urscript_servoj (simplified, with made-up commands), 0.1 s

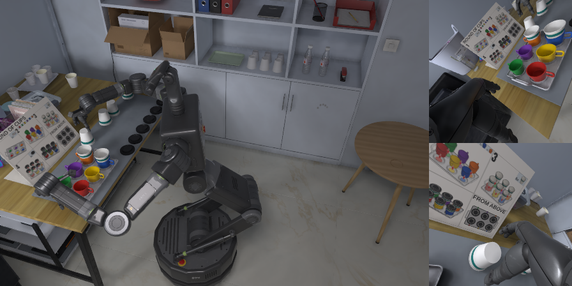R joints 84 47 -79 89 47 -86 80, 602 -321 886, -1 0 -100, 78 -62 -1, 91, tips 15 -6 125, 24 100 126, 7 100 126, -10 40 66, -22 39 60. L joints 66 45 -40 86 80 -81 -21, 569 248 935, 0 0 -100, -65 76 0, 96, tips 15 12 123, 21 -106 124, 4 -106 125, -13 -107 122, -28 -104 102. Torso joints 237. Base. Camera -85 1235 2094, -3 -75 -66, -100 5 -1
right: servoj([1.4730, 0.8280, -1.3829, 1.5584, 0.8126, -1.5013, 1.3943])
right: rq_move(14)
right: set_thumb([0.015, -0.006, 0.125])
right: set_index([0.024, 0.100, 0.126])
right: set_middle([0.007, 0.100, 0.126])
right: set_ring([-0.010, 0.040, 0.066])
right: set_little([-0.022, 0.039, 0.060])
left: servoj([1.1532, 0.7825, -0.6911, 1.4990, 1.3882, -1.4092, -0.3735])
left: rq_move(0)
left: set_thumb([0.015, 0.012, 0.123])
left: set_index([0.021, -0.106, 0.124])
left: set_middle([0.004, -0.106, 0.125])
left: set_ring([-0.013, -0.107, 0.122])
left: set_little([-0.028, -0.104, 0.102])
set_torso([0.237])
set_base([0.000, 0.000, 0.0000])

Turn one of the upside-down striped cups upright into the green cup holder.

right: servoj([1.4695, 0.8244, -1.3804, 1.5344, 0.8037, -1.4965, 1.4022])
right: set_thumb([0.015, -0.007, 0.125])
right: set_index([0.024, 0.099, 0.125])
